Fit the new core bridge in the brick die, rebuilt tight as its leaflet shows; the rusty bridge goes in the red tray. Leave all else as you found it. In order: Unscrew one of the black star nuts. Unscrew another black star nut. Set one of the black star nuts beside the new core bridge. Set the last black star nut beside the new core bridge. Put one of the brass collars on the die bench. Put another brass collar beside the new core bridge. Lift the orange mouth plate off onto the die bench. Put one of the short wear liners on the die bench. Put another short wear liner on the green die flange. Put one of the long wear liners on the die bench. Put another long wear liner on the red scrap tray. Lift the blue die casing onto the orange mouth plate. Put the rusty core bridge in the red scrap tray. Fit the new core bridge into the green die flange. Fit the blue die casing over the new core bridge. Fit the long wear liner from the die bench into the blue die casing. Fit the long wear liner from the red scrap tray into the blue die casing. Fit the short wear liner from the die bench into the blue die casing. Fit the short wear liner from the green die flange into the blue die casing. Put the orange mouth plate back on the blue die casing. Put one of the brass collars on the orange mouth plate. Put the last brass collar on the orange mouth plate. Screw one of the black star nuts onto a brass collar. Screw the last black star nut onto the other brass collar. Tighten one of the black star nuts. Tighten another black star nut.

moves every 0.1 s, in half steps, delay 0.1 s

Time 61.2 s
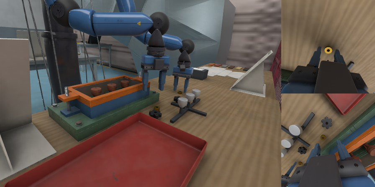C521 R511542385500600500403500476056e430484393 L555563441501600499587499450045e483486474

R420480466500532500500 L419450471500506500500
R413500463501534502500 L409450468501508502500
R412508462501536502500 L407450468501508502500
R412508462498536501500 L408448470500508500500
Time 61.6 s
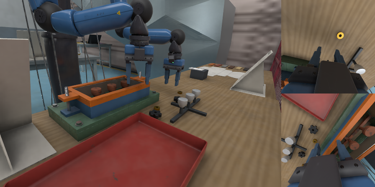C521 R494539377501600500400501501056e414488393 L538552435501600500584499446057e469489479

R412504462498536501500 L410446470498508501500
R412498462498536501500 L410444470500508503500
R413494463500536500500 L413442471501508502500
R413490463500534500500 L420448473501506502500
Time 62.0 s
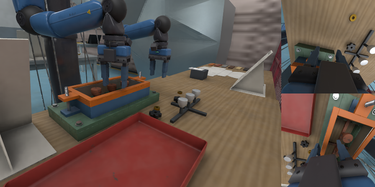C521 R475539368501600500404501528056e398490397 L518540428501600500581499441056e460490484

R412484462500534503500 L434464476500506503500
R415480462500536503500 L445486480
R420480466498534501500 L449512482501504502500
R430490471498528501500 L458536485501504502500
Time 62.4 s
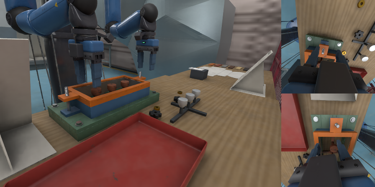C521 R456535360501600500415500553056e388489403 L504534423501600500578499438056e457490486

R452510480500518500500 L477554492
R474534487500510500500 L493558497
R489552495 L499548498
R499554498500502503500 L500530500
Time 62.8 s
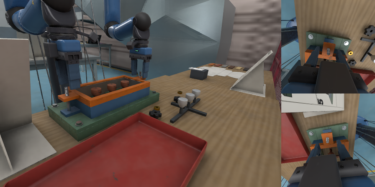C521 R446539356501600500422501563056e385489407 L500545421500600500578500437056e456490488

R502544499 L500514500
R502528499
R498512501
hold
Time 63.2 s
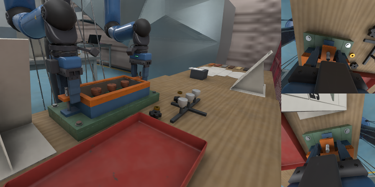C521 R447548356500600500423500563056e385489407 L500548421500600500578500437056e456490488

R500498500
hold
hold
R500500500500500500460 L500500500500500500460
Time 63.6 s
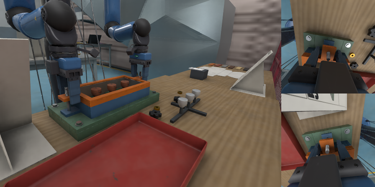C521 R447548356500600500423500563056e385489407 L500548421500600500578500437056e456490488

R500500500499500498460 L500500500499500498460
R500500500500500500460 L500500500499500498460
R498498501500500500500 L498498501500500500500
R500498500500500500460
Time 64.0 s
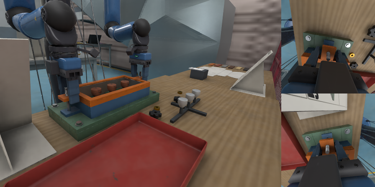C521 R447548356500600500423500563040e385489407 L500548421501600500578499437047e456490488

R498500501500500500490 L500500500500500500460
R498500501500500500490 L500500500500500500490
R498500501500500500490 L500500500500500500490
R498498501 L500498500500500500490
R498486501 L500486500
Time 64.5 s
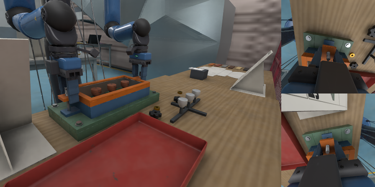C521 R447548356500600500423500563040e385489407 L500548421500600500578499437040e456490488

R498468501 L500470500
R498448501 L500450500
R500440503 L500434503
R503434508 L503434508
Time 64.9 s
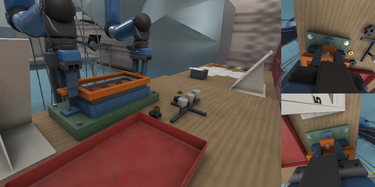C521 R447539356500600500423500563040e385489407 L500539421500600500577500437040e456490488

R509440513 L509442513
R529460534 L529462534
R547480557 L549480556
R561492572 L559494573
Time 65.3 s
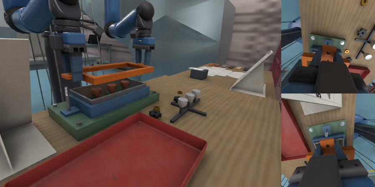C521 R452531363500600499423500564040e385489404 L506531428500600499577500436040e455490488

R566496580 L565498582
R566498583 L567498585
R566498583 L568496582
R568496582 L568496582
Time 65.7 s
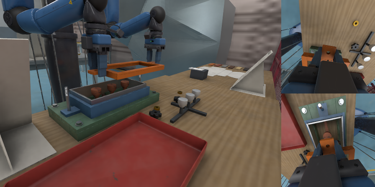C521 R467532381499600499423500564040e391490399 L520532446499600499577500436040e454490488

R568496582 L568496582
R569496584 L569498584
R569496584 L569498584
R569494584 L570494583
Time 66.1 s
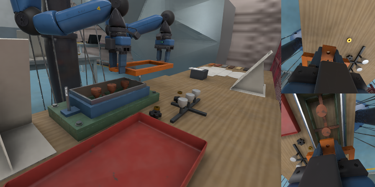C521 R482533399499600499423500564040e404490397 L535533464499600498577500436040e459490486

R568492582 L570492583
R568488582 L569488584
R568484582 L568486582
R568488582 L568490582
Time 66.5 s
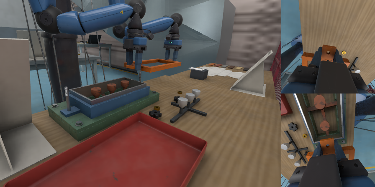C521 R497532418499600499423500564040e420487402 L550532482499600498577500436040e472489486

R566498580 L566500580
R556524569 L558524569
R542550553 L545550554
R527574535 L528572536
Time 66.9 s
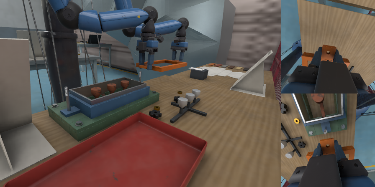C521 R509539433499600499423500564040e433482409 L562539498499600498577500436040e483486489

R517586520 L518584522
R510590515 L513588515
R512584516 L514582517
R509564513 L510562515
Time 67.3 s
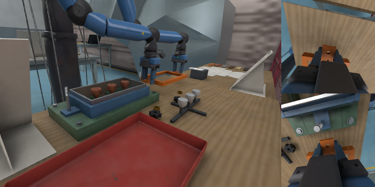C521 R513559437499600499423500564040e440477413 L566560502499600499577500436040e489484491

R506542508 L507540510
R501524504 L503520505
R497514500 L498510501
R496504498 L497500500
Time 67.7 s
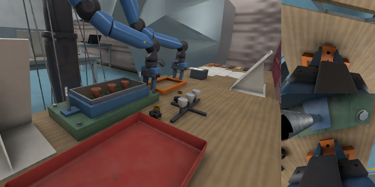C521 R514567439500600500423500564040e446474415 L567568503500600499577500436040e492483492

hold
hold
L500498500
R497502500498498501516 L500504500500500500516
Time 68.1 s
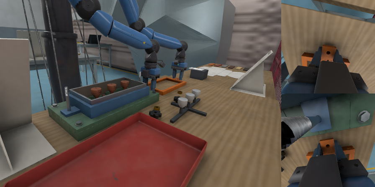C521 R514568438500600500423500564040e446474415 L567568503500600500577500436040e492483492

hold
hold
hold
hold
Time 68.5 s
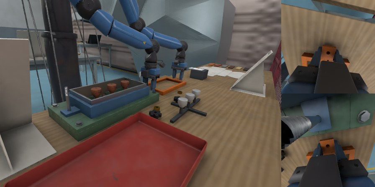C521 R514568438500600500423500564052e446473415 L567568503500600500577500436056e493483492

hold
R499498498 L496496498
R499484498 L497484500
R500466500 L497468500
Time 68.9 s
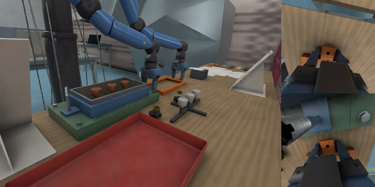C521 R514567438500600499422500563056e445474415 L567567503500600500577500436056e492483492

R498448497500498500500 L496452498
R493434493500496500468 L493442493500502500468
R481422479500488500500 L477450474500512500500
R469416463500478500500 L461468454500524500500
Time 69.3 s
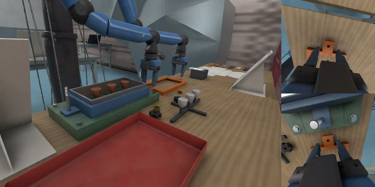C521 R512553436500600500420501559056e437479411 L565556501500600500575499434055e486485490

R462414456500474500500 L446478438500532500500
R463416458500476503500 L441480429500536500500
R468434461500478503500 L439480428500536500500
R473458465500480503500 L441480429498536501500
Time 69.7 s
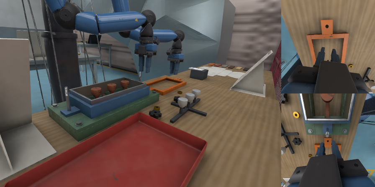C521 R504535427501600500410501544024e427484406 L553551486501600500555500417024e473489486

R468482461498476501500 L441480429498536501500
R458498451498470501500 L441480429500536500500
R453504443498466501500 L439478428500538500500
R449504438500464500500 L438476429500538503500
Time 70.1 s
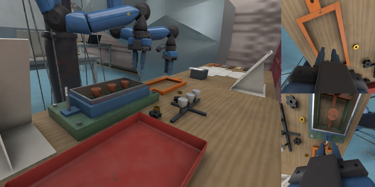C521 R496533417500600499403500523024e418487402 L540547470501600500530500404024e461490486

R447500439500464500500 L439476428500536503500
R449498441498464501500 L439478428498536501500
R450496440498464501500 L441478429498536501500
R450496440498464501500 L441478429500536500500
